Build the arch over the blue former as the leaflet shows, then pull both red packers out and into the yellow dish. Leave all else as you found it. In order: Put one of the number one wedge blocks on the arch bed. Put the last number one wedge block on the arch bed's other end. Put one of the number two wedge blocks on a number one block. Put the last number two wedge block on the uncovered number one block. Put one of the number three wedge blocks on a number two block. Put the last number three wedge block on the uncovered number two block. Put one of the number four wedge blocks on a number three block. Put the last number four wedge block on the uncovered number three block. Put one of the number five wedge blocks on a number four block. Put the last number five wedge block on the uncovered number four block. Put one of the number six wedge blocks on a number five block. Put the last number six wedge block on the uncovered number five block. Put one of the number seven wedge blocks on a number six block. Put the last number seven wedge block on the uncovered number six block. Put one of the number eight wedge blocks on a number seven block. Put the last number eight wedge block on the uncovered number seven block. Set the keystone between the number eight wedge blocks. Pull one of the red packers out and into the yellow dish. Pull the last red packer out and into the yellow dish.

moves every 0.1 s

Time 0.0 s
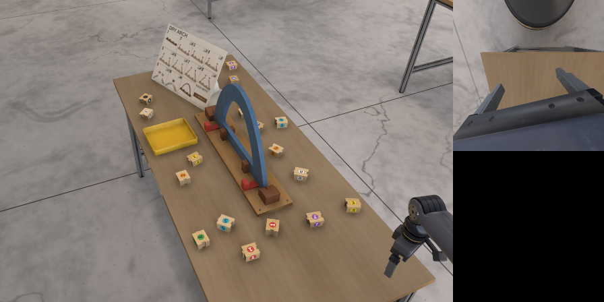C542 R627756411500600500424500434110e641677331

hold
R500499500
R500496500e500496500
R500491500e500491500
R500487499e500487500
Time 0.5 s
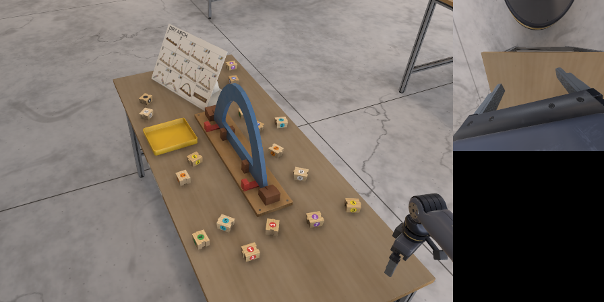C542 R627754412500600500424500434110e641675331

R500484499e500483500
R500480500e500480500
R501476500e500479500
R501473500e500479499
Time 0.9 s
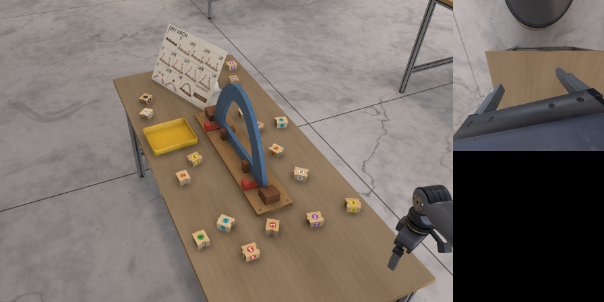C542 R627747412500600500424500434110e641667331

R500476500e500479499
R500478500e500479500
R500479499e500479500
R500479499e500479500
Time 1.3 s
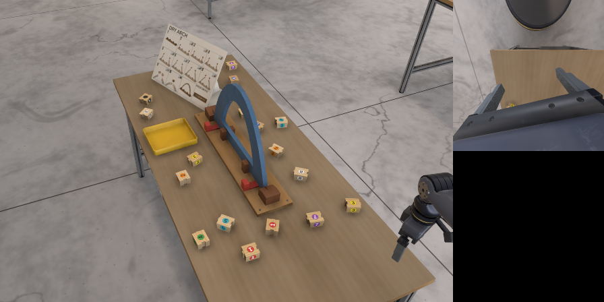C542 R627735411500600500424500434110e642658331

R500479500e500479500
R501480500e500479500
R501479500e500479500
R500479500e500479500
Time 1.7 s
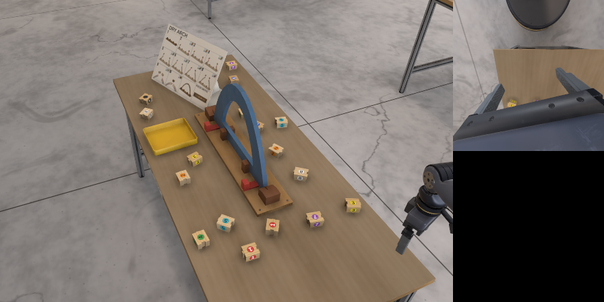C542 R627728411500600500424500434110e642649331

R500478500e500479500
R500479499e500479500
R500480499e500479500
R500479500e500479500
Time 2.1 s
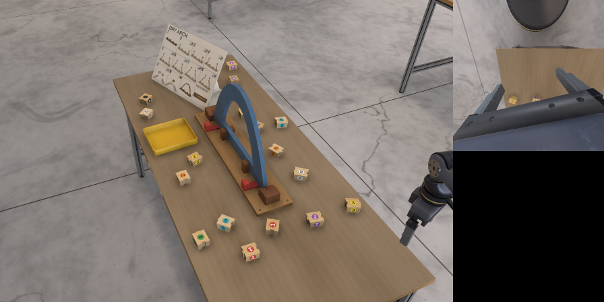C542 R627718411500600500424500434110e642640331

R501479500e500479500
R501478500e500479500
R500479500e500479500
R500479500e500479500
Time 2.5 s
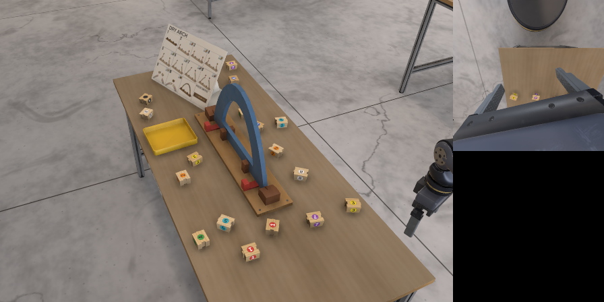C542 R627708412500600500424500434110e642631331

R500479499e500479500
R500478499e500479500
R500479500e500479500
R501478500e500479500
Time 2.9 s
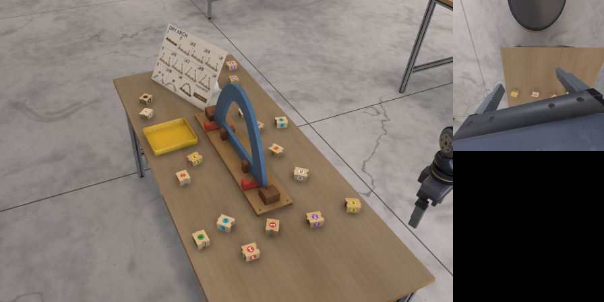C542 R627700411500600500424500434110e641622331

R501480500e500479500
R500479499e500479500
R500478499e500479500
R500479500e500479500
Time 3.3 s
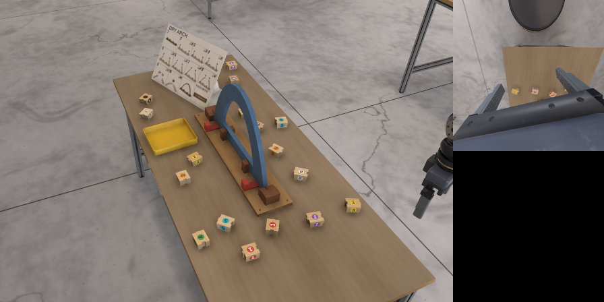C542 R627690411500600500424500434110e642613331

R501480500e500479501
R501481500e500478501
R500485499e500479501
R500489500e500485501
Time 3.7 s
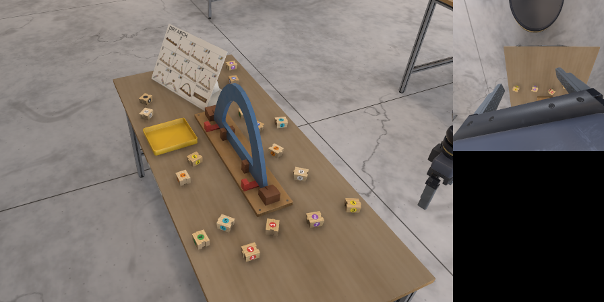C542 R627682411500600500424500434110e641604331

R500493500e500492500
hold
R500498499
hold
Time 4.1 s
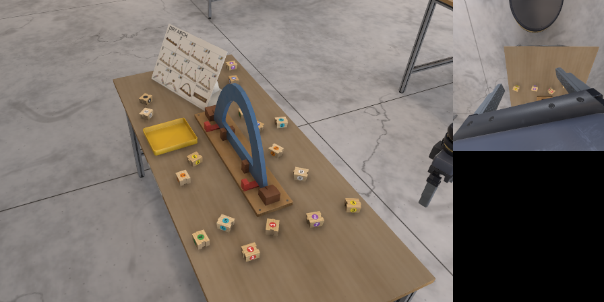C542 R627681411500600500424500434110e641602332

hold
hold
R504509504500497499460
R507519508500494498460
R509529511500492497460
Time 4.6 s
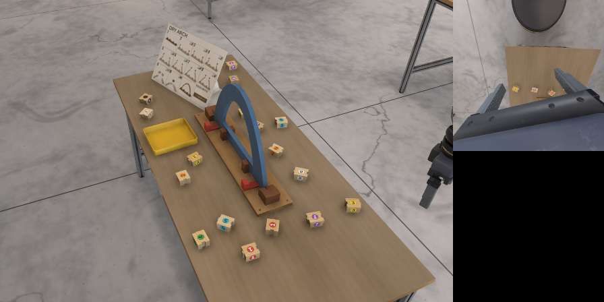C542 R628685413501600500427501431100e641602334

R511536513501490497466
R513544516501489496500
R514548518500488495500
R515550519500486495500
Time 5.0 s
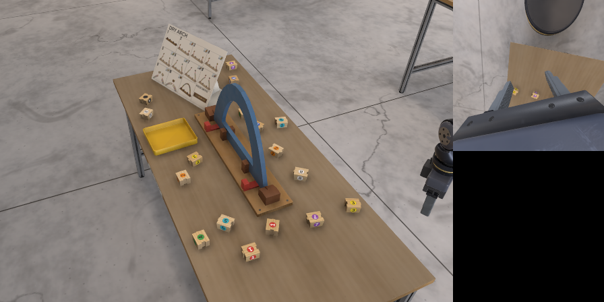C542 R633703420507600501440505420066e640607346

R515549520500485495500
R515549520499484494500
R515549519499484493500
R515548516499484494500
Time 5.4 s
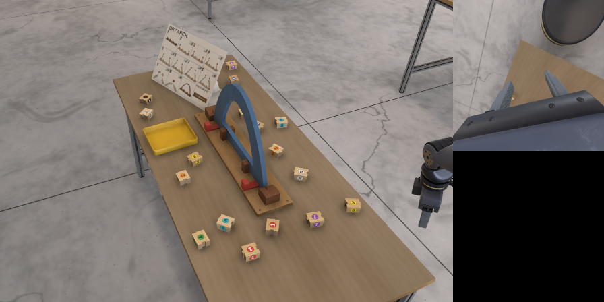C542 R639722428514599501458507410066e639616362

R514544512499485495500
R513538508499488495500
R511529504499491496500
R507517501500494498500
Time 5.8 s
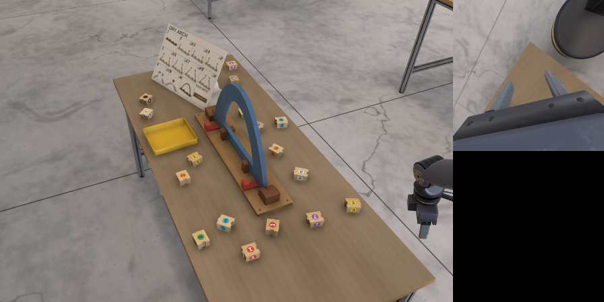C542 R645742433522598502478507403066e639625373

hold
hold
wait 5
R500499499
hold
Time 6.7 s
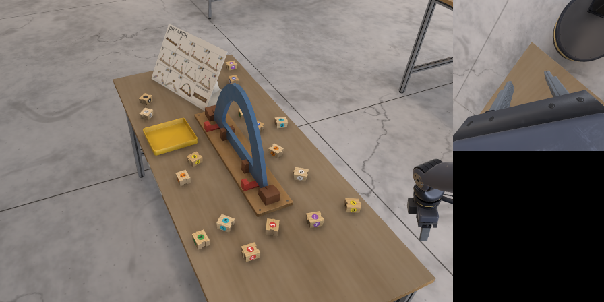C542 R646743433522597503480508402066e639625373

hold
B500501499
B501505497
B502511494
B503518491
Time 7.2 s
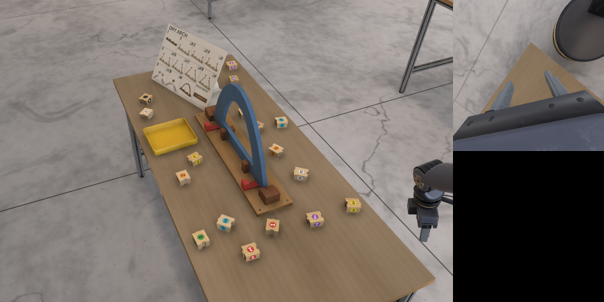C542 R645743432522597503479507402066e638625372

B504524488
B505529486
B507534483
B508539479
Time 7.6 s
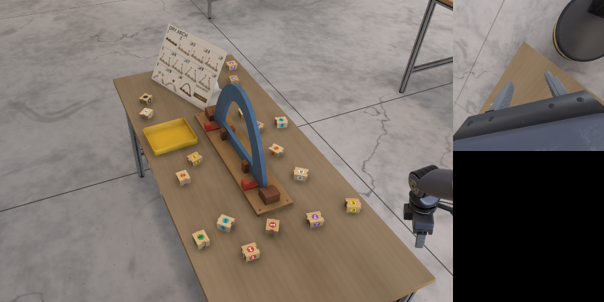C542 R640743426522597502475508403066e630625367

B508544476
B509549474
B510554473
B511557471
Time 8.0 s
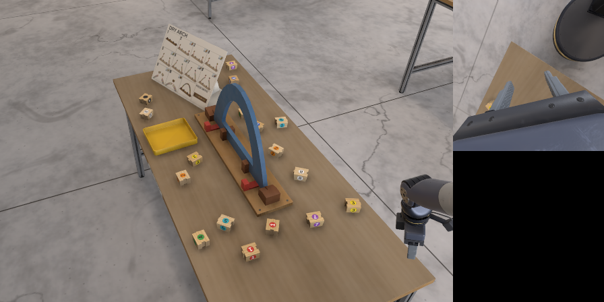C542 R631743416522597500468508406066e617625358

B512560468
B513564466
B514566466
B514569464
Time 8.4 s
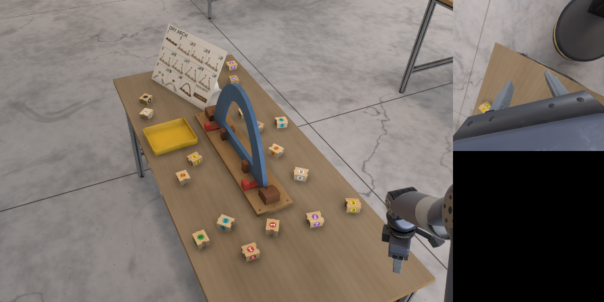C542 R619743405522597498459508409066e599625348

B515571463
B515572462
B515573462
B515573462
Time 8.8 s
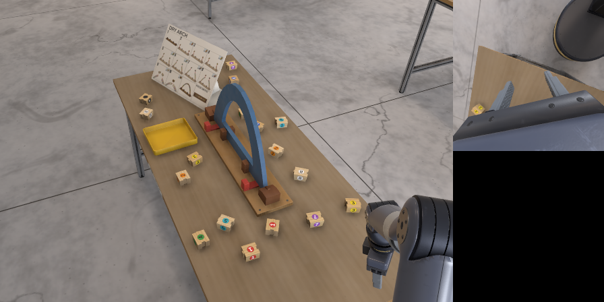C542 R603743393522597496449508414066e577625340

B515572462
B515572462
B514571463
B514569464
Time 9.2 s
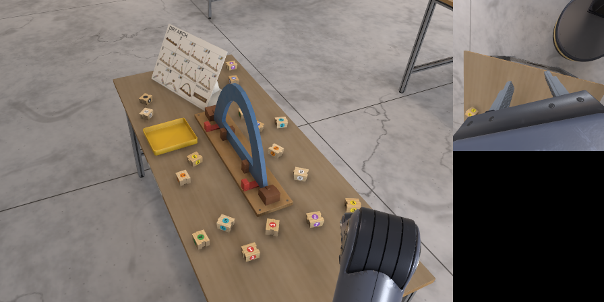C542 R588743385521597493441508420066e554625333

B514567465
B513565466
B512561468
B511557470
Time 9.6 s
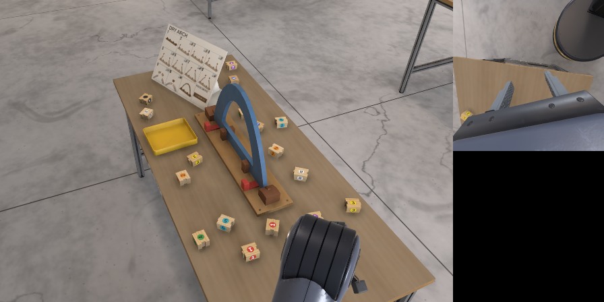C542 R572743378521597491433508427066e533625330

B511554471
B510550474
B509545477
B508541479
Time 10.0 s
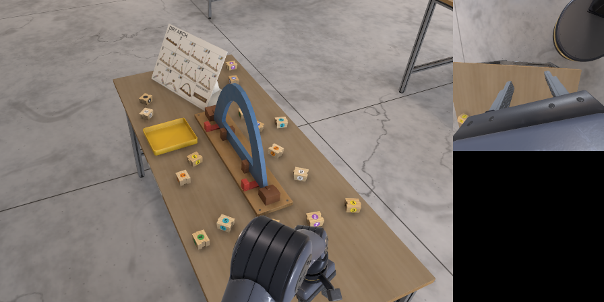C542 R557743373520597489426508433066e517625329

B507536481
B505530484
B504524488
B503518490
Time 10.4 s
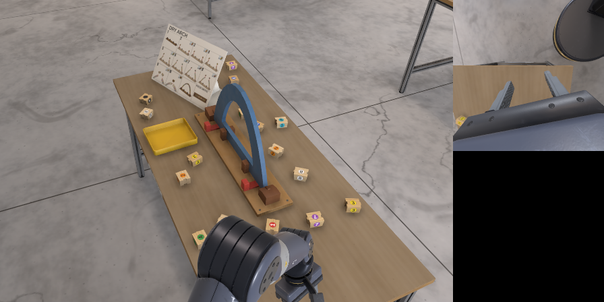C542 R550743371519597488423508436066e506625329

B502512493
B501507496
hold
hold
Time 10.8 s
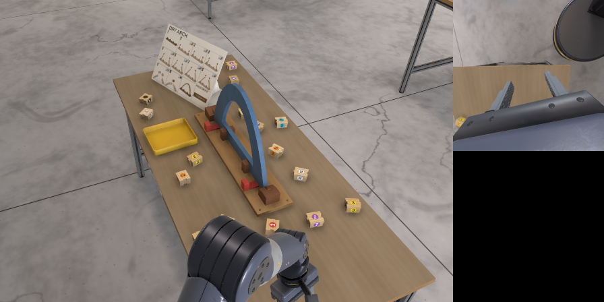C542 R547743370519597488422508438066e504625329

hold
B501501499
B503503497
B506506495
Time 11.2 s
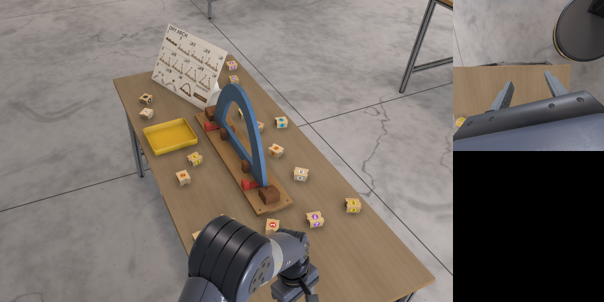C542 R547743370519597488422508438066e504625329

B510509492
B514512489
B517514486
B520517483
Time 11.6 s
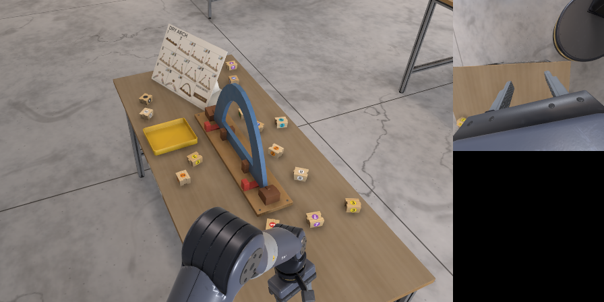C542 R546743373519597487420508441066e501625334

B524520480
B527523478
B530526475
B534528472
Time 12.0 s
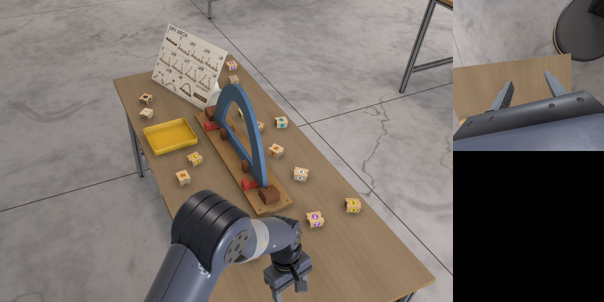C542 R543743379518597486416508446066e496625343

B536530470
B539533468
B542535466
B544536464
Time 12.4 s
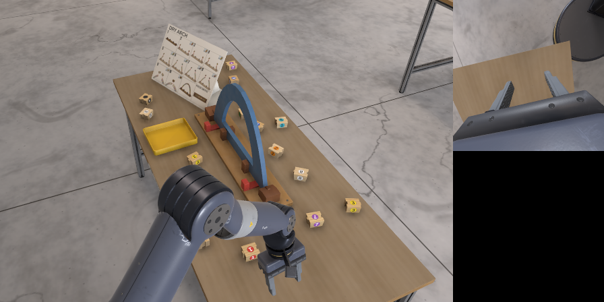C542 R540743388516597485411508454066e490625356

B546538462
B549540460
B551542459
B552543458
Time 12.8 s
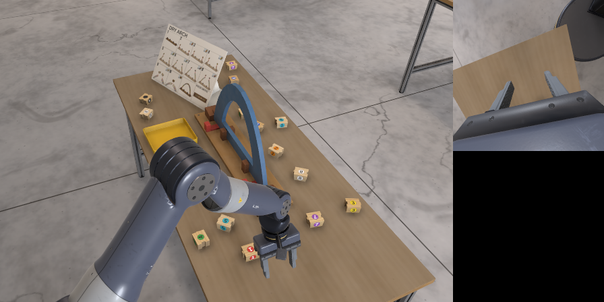C542 R538743400514597483407508465066e484625374

B554544456
B556545455
B557546453
B557547453
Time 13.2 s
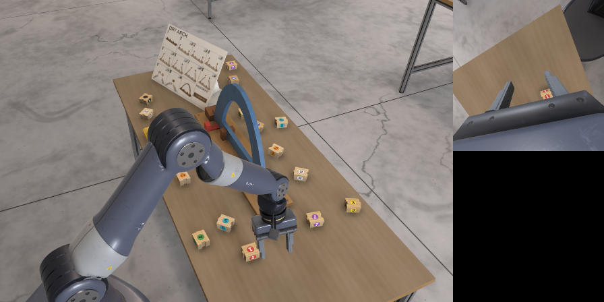C542 R537743413512597481403508478066e480625395

B558547453
B560548452
B560548452
B558547452
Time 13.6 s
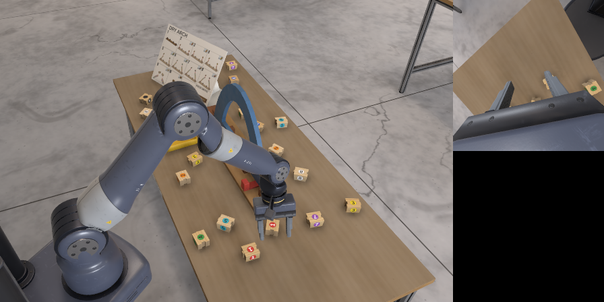C542 R538743426509597480401508490066e479625418

B558547452
B559548452
B559548453
B556546455
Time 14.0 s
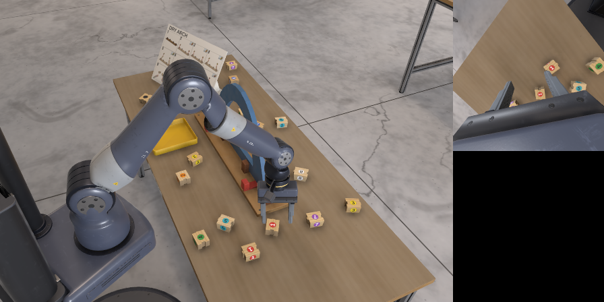C542 R541743442506597478401508507066e481625440

B555545455
B555544455
B554543457
B551541459
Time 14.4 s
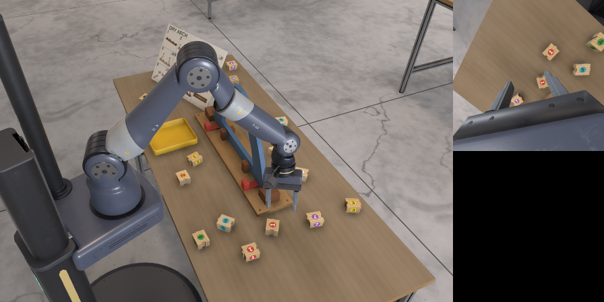C542 R545743452503597478402508518066e486625460

B549541459
B547539461
B544537464
B543535465
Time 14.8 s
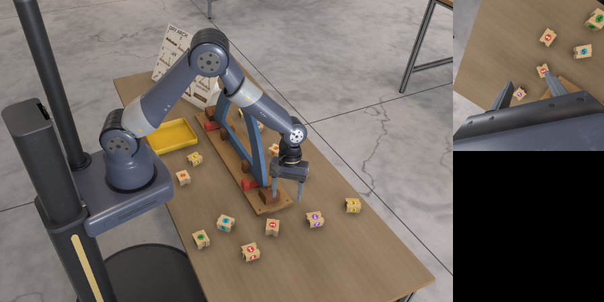C542 R551743464500597478405508531066e493625478

B539533468
B537531469
B534529472
B531526474
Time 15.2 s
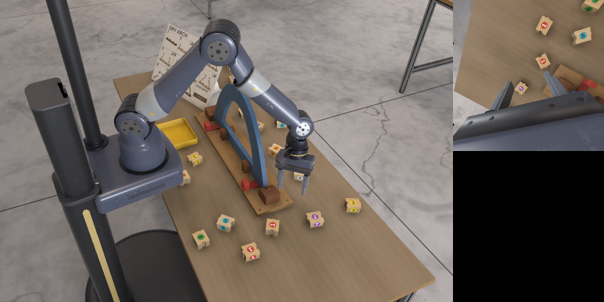C542 R555743471499597478408508539066e499625491

B528523477
B525521480
B521518483
B517515485
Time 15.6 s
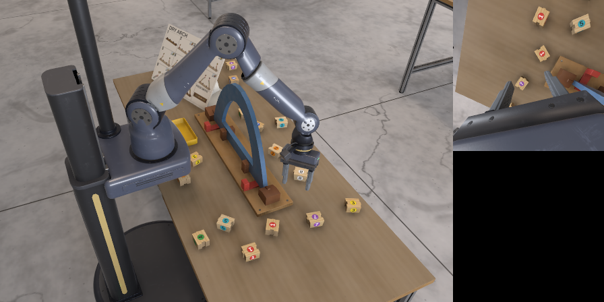C542 R560743477497597478411508545066e504625499

B514512488
B511510491
B508507494
B504504497
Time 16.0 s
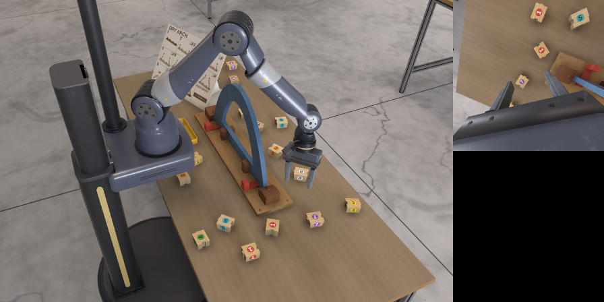C542 R562743479496597478413508548066e507625503

hold
hold
hold
hold
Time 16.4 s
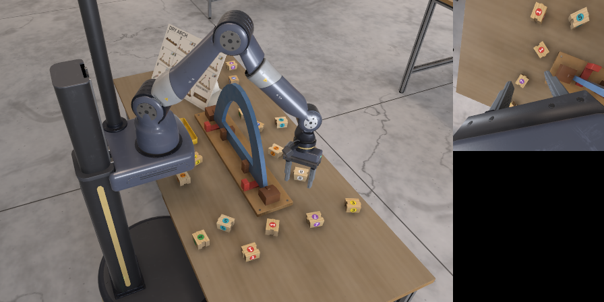C542 R562743479496597478413508548066e507625503

R493513497499497501500
R487527493498493502500
R482538491497491503500
R480542490496489504500
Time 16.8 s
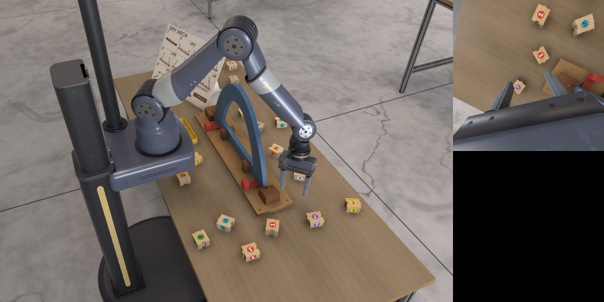C542 R557753476495597475409506540066e511629501

R478546490496488504500
R478544490496488504500
R479539491497490504500
R481534492497492503500
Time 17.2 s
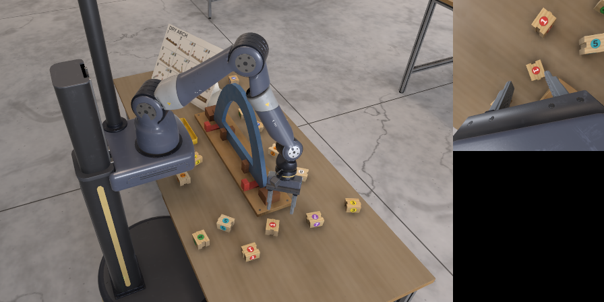C542 R549770473494595469403502525066e518640498

R486527494498494502500
R490521496499496501500
R495511498
hold
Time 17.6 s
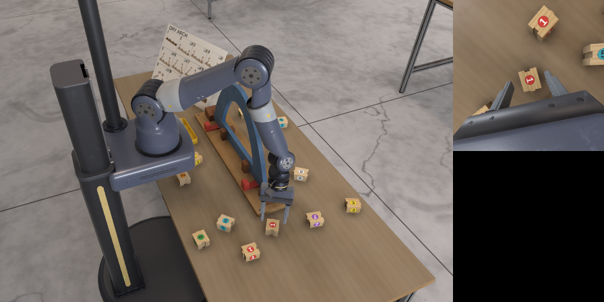C542 R544782470494594467402500518066e522647496

hold
R500499500
R500501500
R500509500
R500518500
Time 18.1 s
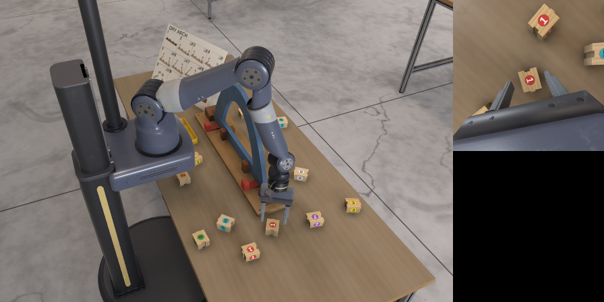C542 R544783470494594467402500518066e523648496

R500522500500500501500
R500520500
R500515500
R499511500
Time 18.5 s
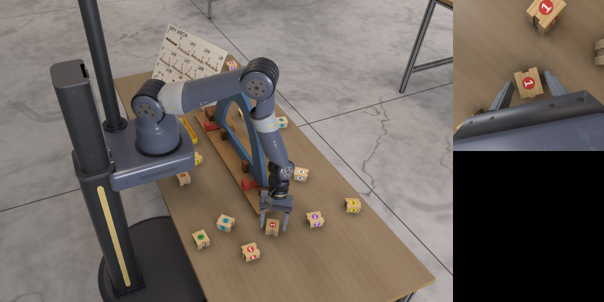C542 R545792470493594466402499518066e526656495

R499506500
hold
R500499500
hold
R500499500499500500460
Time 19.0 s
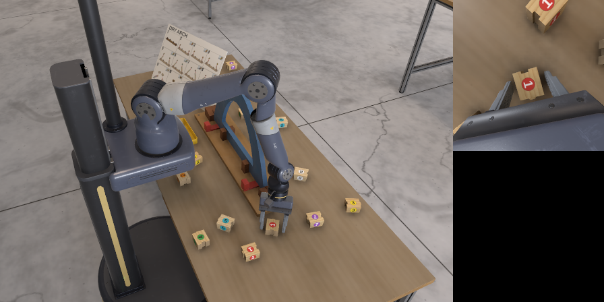C542 R544793470493594467402499518066e527657495

R499499500499500500460
R499499500500500500460
R499499500500500499460
R500500500500500499460
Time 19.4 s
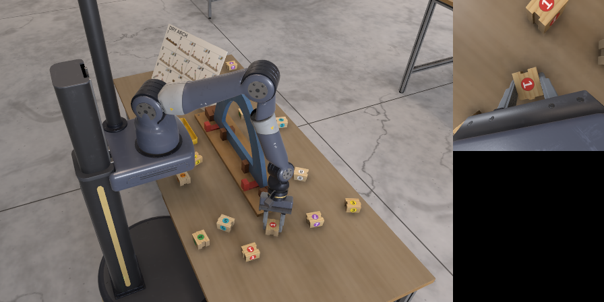C542 R544793470494594466402500518043e527657495

R500500500500500500490
R500498500500500500490
R499488501501499500490
R499478502503499501500
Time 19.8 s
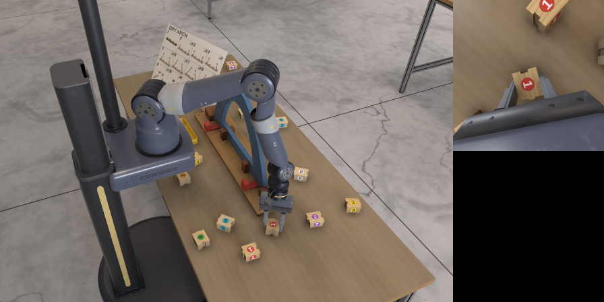C542 R545792470494594466402500517043e526656495

R500475505507498503500
R501476508511496505500
R501477512515493507500
R501477516520492508500
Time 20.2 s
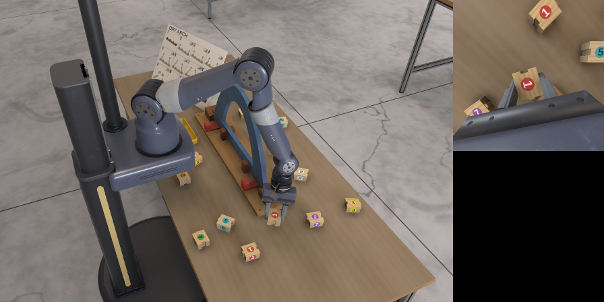C542 R545781474489597480401491511043e521646494

R500477522525490509500
R499477526530488509500
R498478529533487507500
R498481531535487505500
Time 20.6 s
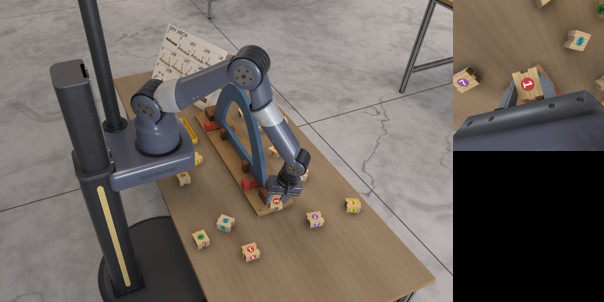C542 R545772484478596518403480488043e517643488

R497486534536488502500
R495491535534490500500
R494498536531492500500
R494505534526494500500
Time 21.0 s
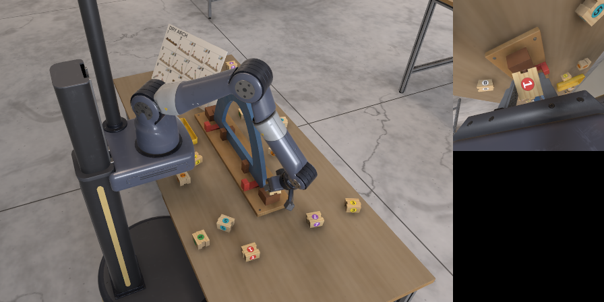C542 R544767499471577557407492465043e520651483

R493510528518496500500
R492511522512497500500
R494507513
hold
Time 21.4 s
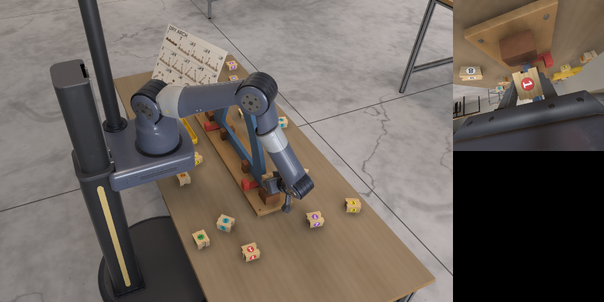C542 R542771508469564570409500459043e523660483

R499500500
hold
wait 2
R497504505500500499500
R495508510
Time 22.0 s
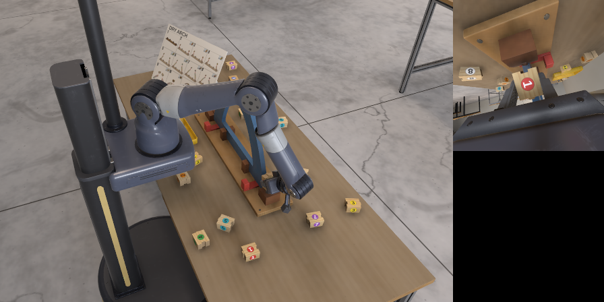C542 R542772509469565570409500459043e524660483

R495509509500500499500
R497507505
R498506502
R499505501
